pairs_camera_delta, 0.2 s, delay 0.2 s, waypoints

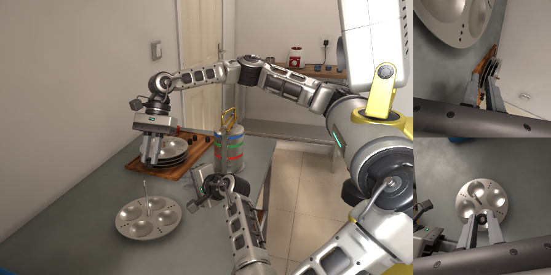R -154 59 832, -14 99 -6, -94 -12 31, 18. L -60 136 909, -61 6 79, -27 -95 -14, 14. Base. Camera 581, -2 -90 -43

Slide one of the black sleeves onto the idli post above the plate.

R: position x=-1 y=+13 z=-24 rotation rx=+0.2 ry=-2.0 rz=-0.7 grip=-17 | L: position x=-24 y=-48 z=+85 rotation rx=+0.7 ry=-0.8 rz=+0.2 | base forward=+0 left=+0 turn_left=+0.0
